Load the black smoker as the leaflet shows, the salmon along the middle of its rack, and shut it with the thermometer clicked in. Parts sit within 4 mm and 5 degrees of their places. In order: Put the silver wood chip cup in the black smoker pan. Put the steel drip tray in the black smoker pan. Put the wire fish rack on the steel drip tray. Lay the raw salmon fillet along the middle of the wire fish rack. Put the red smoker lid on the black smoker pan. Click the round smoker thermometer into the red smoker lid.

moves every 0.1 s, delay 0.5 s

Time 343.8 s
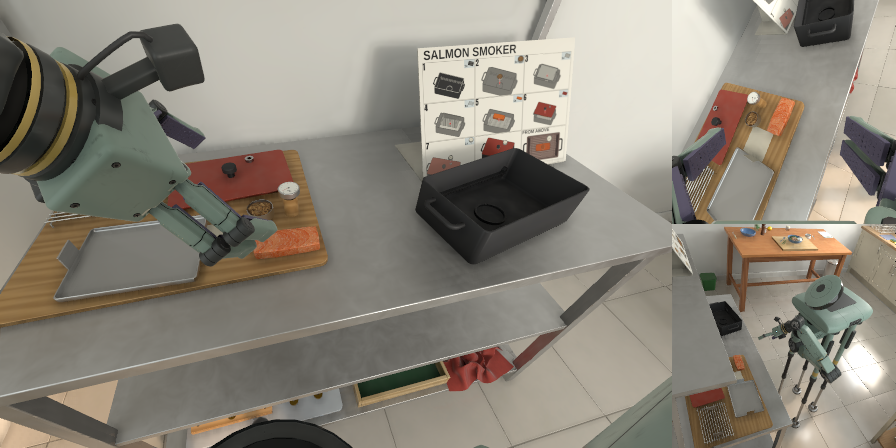C544 R473546309529574560557538427120e410557218 E474544

hold
B499498494
B498492480
B496485462
B495479447
B494477442
B494478444
B495482454
B497488471
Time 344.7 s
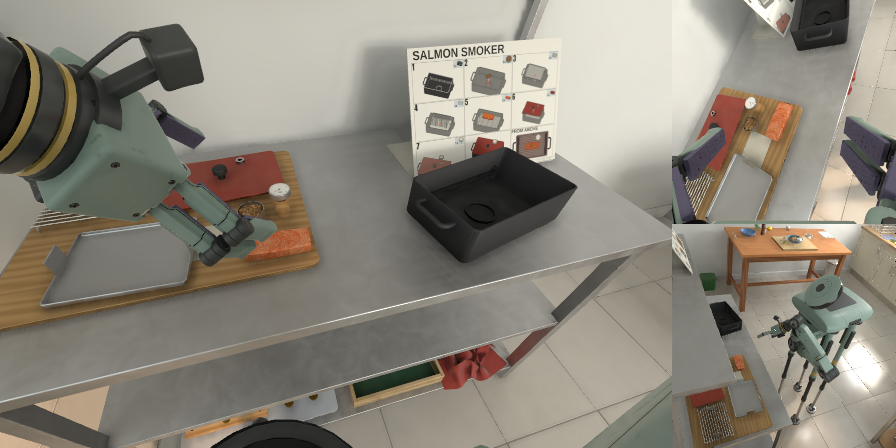C544 R473546309529574560557538427120e410557218 E474544

hold
hold
hold
hold
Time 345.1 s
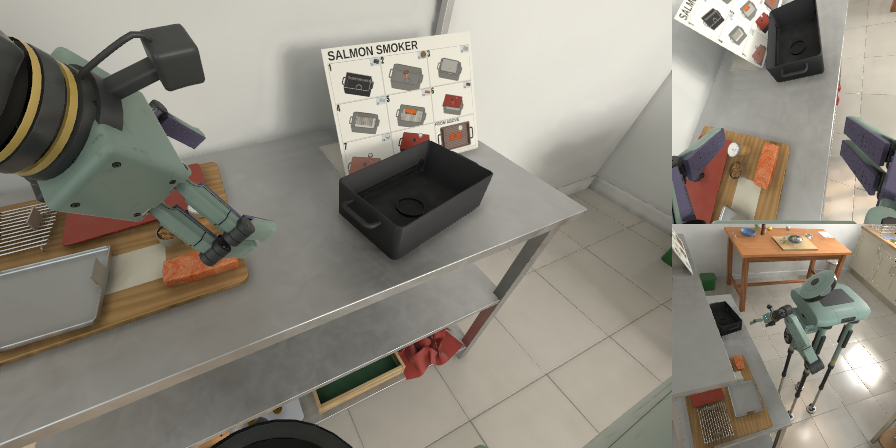C544 R473546309529574560556538427120e409557218 E474544

hold
hold
E501500
E514497
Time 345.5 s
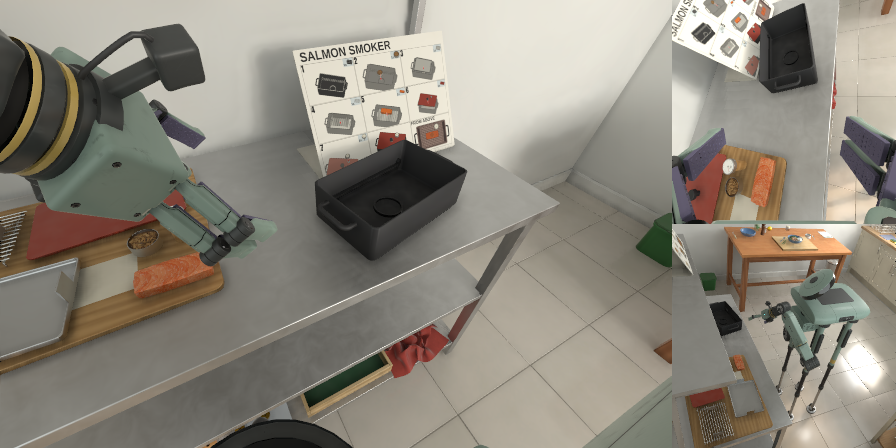C544 R473546309529574560557538427120e410557218 E474544

E541492
E574486
E599481
E606480
E591483
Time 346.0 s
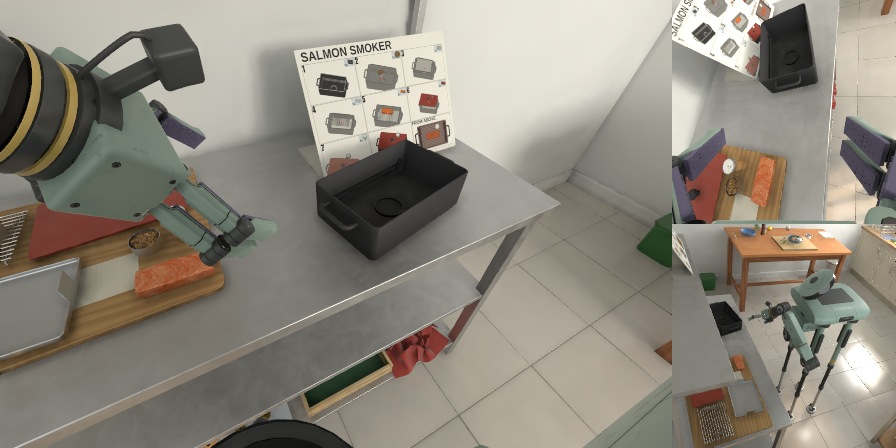C544 R474546309530574560556538426120e409557219 E474544

E559489
hold
hold
hold
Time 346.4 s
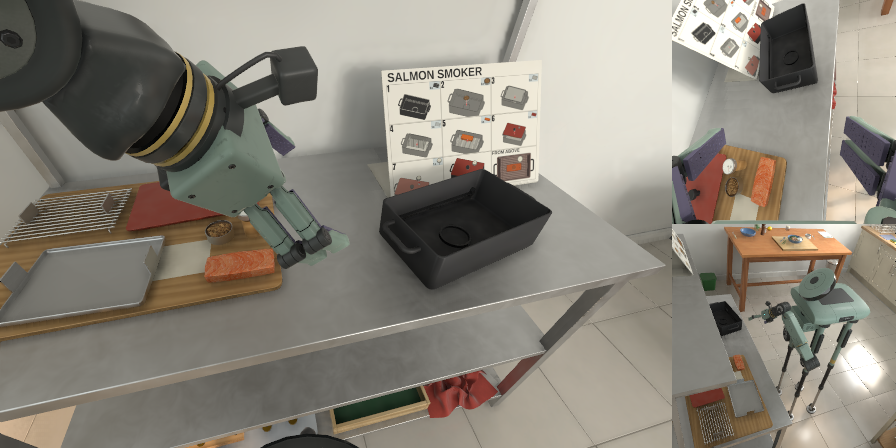C540 R503547313548574546527538411120e412558250 E494540

hold
hold
hold
R496503505498498501460
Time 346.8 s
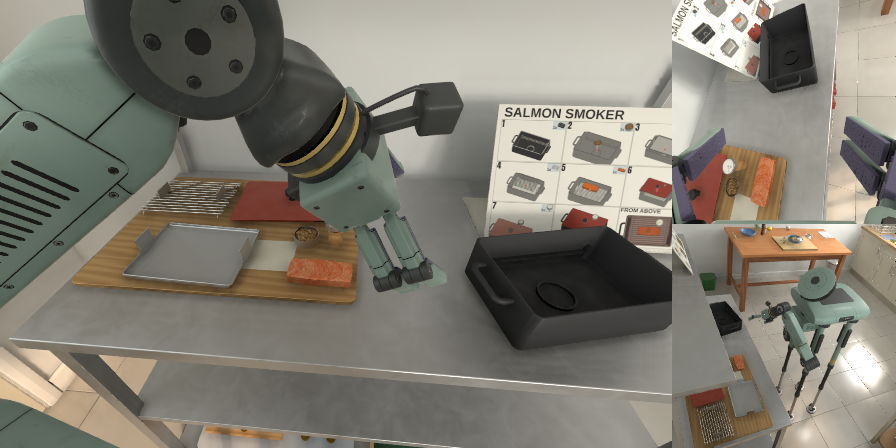C538 R520548311557574536509538408120e418559267 E506538

R492506511496496502460
R486511520494494502460
R480516528493493503462
R474520537493492503500
R471523541493492504500
R469524543492491504500
